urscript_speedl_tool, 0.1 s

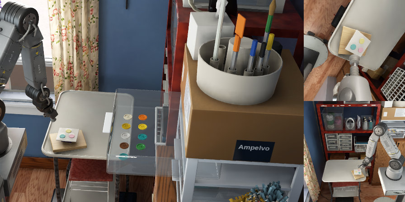R -350 1165 1584, 20 92 35, 61 -39 69, 40. Base. Camera 2063, 3 55 83, 100 -6 0

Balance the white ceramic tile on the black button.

halt
